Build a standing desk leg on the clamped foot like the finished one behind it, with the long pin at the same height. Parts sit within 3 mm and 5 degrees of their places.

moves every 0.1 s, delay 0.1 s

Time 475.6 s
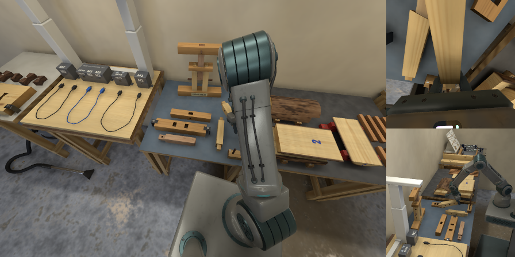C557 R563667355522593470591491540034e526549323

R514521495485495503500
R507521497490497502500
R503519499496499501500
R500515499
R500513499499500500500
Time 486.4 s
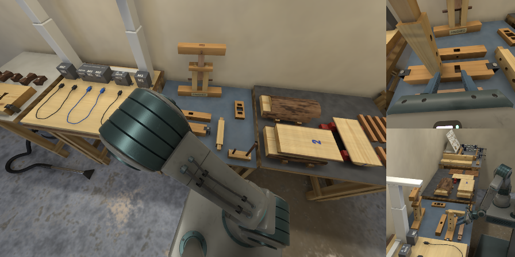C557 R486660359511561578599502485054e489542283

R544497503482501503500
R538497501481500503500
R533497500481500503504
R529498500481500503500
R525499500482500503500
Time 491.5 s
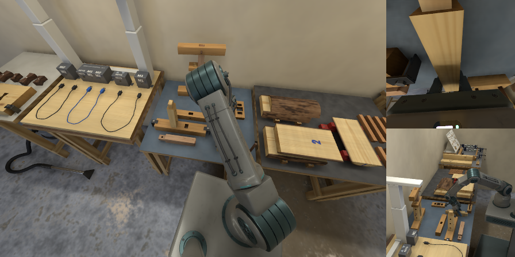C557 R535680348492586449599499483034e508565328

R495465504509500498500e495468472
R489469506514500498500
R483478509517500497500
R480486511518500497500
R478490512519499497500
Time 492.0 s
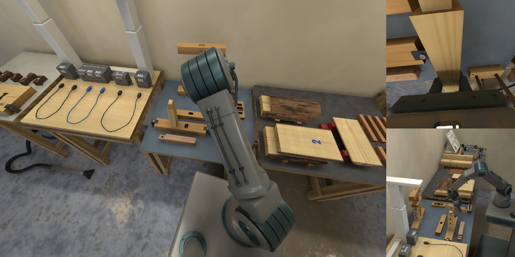C557 R529665351495595469599500483034e505548312

R478491512519500497500
R478491512519500497500
R478491512519500497500
R478490511519500497500
R479490511519500497500e490490471
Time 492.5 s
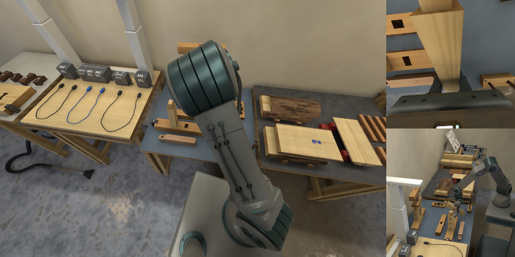C557 R517661357500600503599501483034e502539295

R480491511519500496500e489493473
R480491511519500496500e491494475
R480490511519500497500e492495477
R480489511519500497500e491497479
R481490510519500497500e489500481
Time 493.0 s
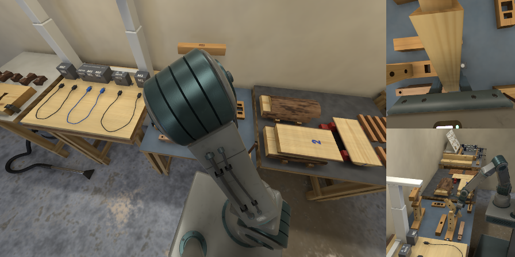C557 R506656363505593537599502483034e496536283

R481490510519499497500e488503482
R482490509519499497500
R482489510519500497500
R482489509519500497500
R481492509519500496500
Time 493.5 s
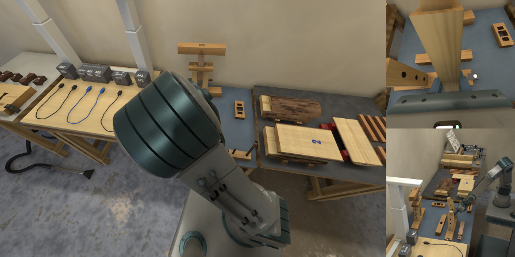C557 R496650368509574567599502484034e489539274

R482497508519500497500e471521491
R486509507515500498500e471525500
R492519504510500498500e475526508
R497520502506500499500e483521510
R499515500
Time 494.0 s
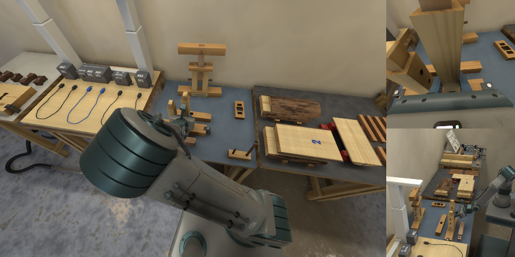C557 R488654371513553584599502484034e476551274

R501508500
hold
hold
R500499499
hold
hold
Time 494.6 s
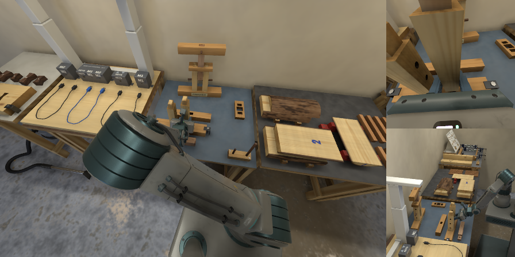C557 R488657371512552585599502484034e475553276

hold
R500501500
R500503500
R500505499
R500505499
R500505500
R500505500
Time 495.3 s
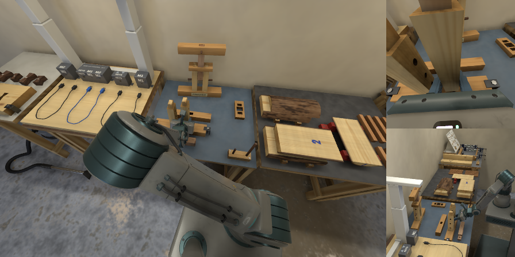C557 R488659371512552585599502484034e473554277

R500506500
R500506500
R500505500
R500505499
R500505499
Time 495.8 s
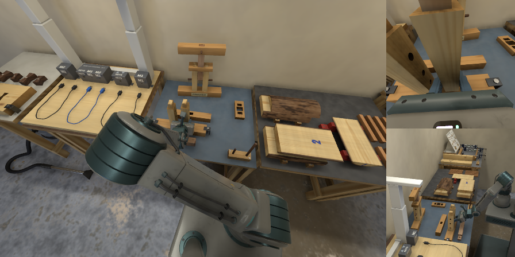C557 R488662371512552585599502484034e472557279

R500505500
R500506500
R500506500
R500505500
R500505499
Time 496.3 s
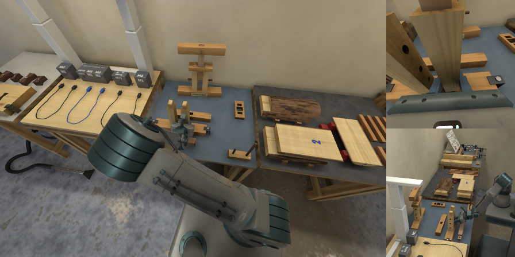C557 R488665371512552585599502484034e471559280

R500504499
R500500500
hold
hold
hold
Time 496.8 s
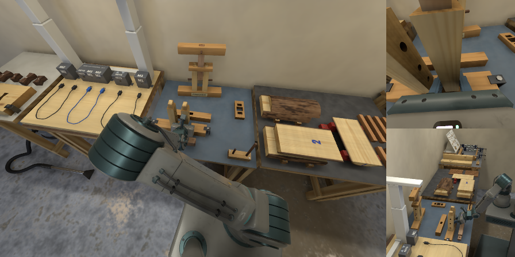C557 R488666371512552585599502484034e471560280

hold
hold
R500500499500500500514
hold
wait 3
R499498493
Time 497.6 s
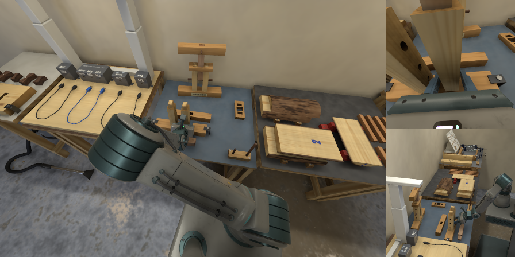C557 R488666371512552585599502484048e471560280

R498496485
R499493472499500500500
R502490464498500500500
R515490468493501499500
R529493479487503499507
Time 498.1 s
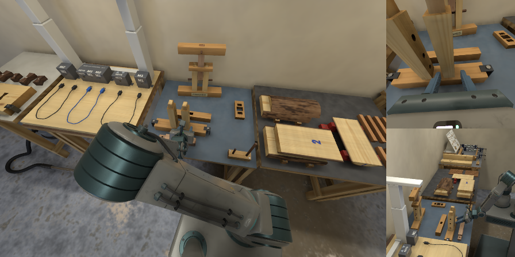C557 R490662357513556582599501484048e474552271

R536496492483503499500
R535497499482503499507
R538498505482502500500
R543499510483502502507
R548499515486501503500
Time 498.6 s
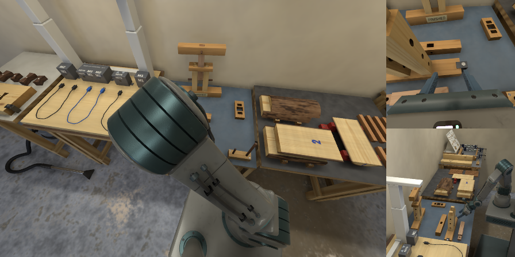C557 R510661357516578560598495480069e494538282

R547498518489499503506
R547497521493498503500
R548497523495498503507e552493530
R548498524497498503500e551496526
R546498525498498503500
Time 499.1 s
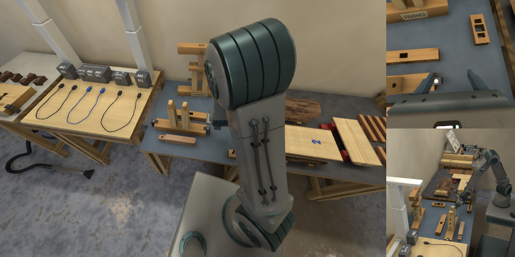C557 R536660369510586550599497484082e522532300

R546498527
R545498529499499502500
R542498531499498502500
R542498534
R539499537
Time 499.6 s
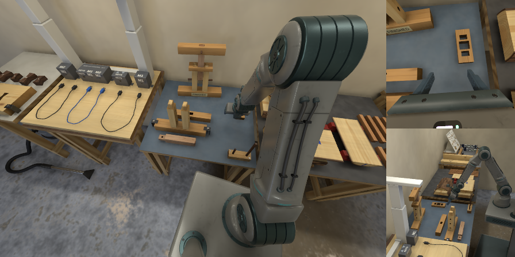C557 R559659385507587548599499487082e548535310

R534501539500500501500
R529509537
R523517532
R512520521
R504518510
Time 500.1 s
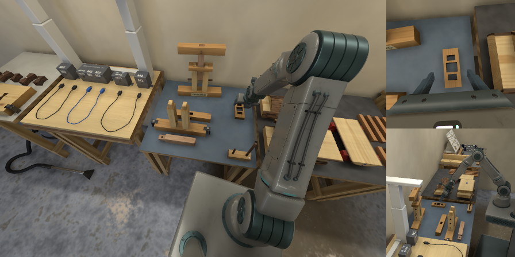C557 R573665403506588548599500487082e562546320

R501511503
hold
hold
hold
hold
R500505501
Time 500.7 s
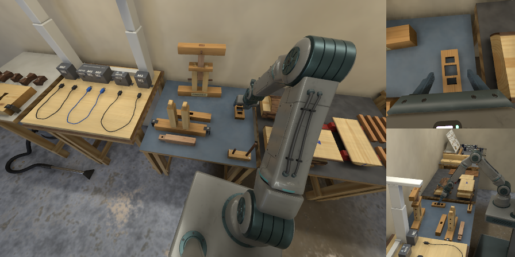C557 R573667404506587548599500487082e562548322

R500511503
R501520506
R501524507500499500500
R501524506
R501519505
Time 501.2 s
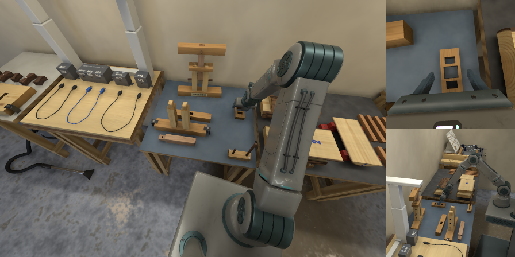C557 R573677407506588548599500488082e563555329

R500514504
R500510503
R501505501
hold
hold
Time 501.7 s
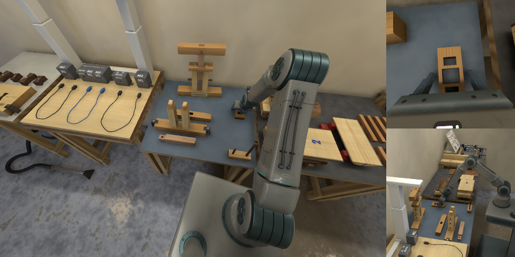C557 R573682408506588548599500488082e563559331

R500500500500500500460
R500500500500500500460
R500500500500500500460
R500500500500500500490
R500500500500500500490
R500500500500500500490
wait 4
R500492500
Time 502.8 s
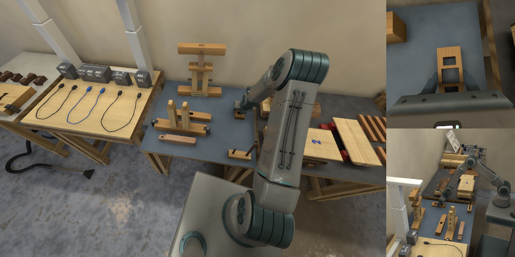C557 R573682408506587548599500488057e563559331

R499482500
R496468498499498500500
R491459496499496500500
R482457493498491499500
R474460490496486499500
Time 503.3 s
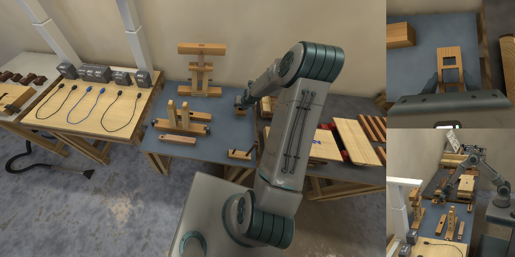C557 R571667407504588547600499493057e563548322

R469464489495483499500
R468468488496481499500
R466471487496481499500
R465472487497482499500
R464473486497482500500
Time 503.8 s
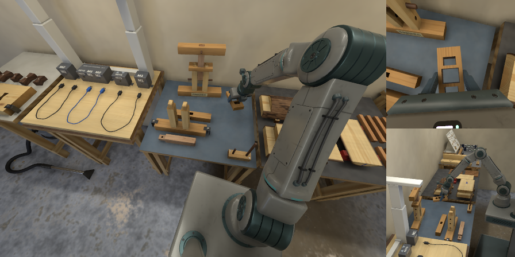C557 R553650400493592540597496525057e564538311

R463475486497481501500
R463476486498481501500
R463476486498482501500
R462476485498482501500
R462476485499481501500
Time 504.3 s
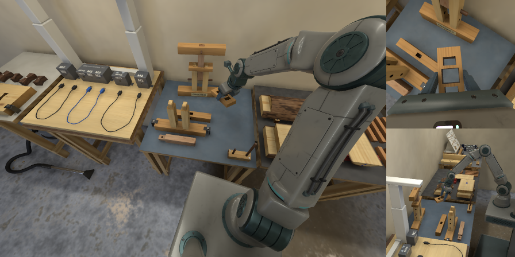C557 R532635391480593530581498559057e564533303

R462477485500481502500
R462477485500482502500
R462478485500482502500
R461478485501481503500
R461479485501481503500
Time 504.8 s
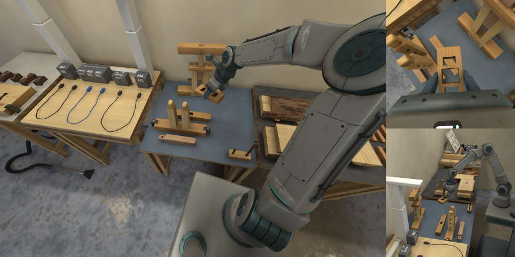C557 R513625383470593522559500581057e564531300

R461480485501482503500
R459482484502482504500
R459483484502482504500
R457487483502483504500
R456494483502485504500
